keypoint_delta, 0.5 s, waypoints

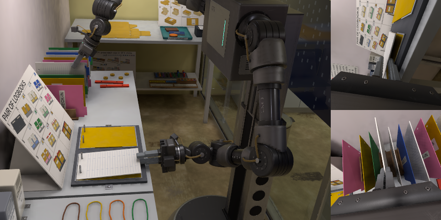R -374 579 1528, -57 82 -7, -13 0 99, 2. L -52 730 1049, -99 7 -14, 7 100 0, 14. Base. Camera 1616, 2 46 89, 100 -5 0

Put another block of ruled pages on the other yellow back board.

R503382497500499505501499496 L534439521499496503500505499 B500500500
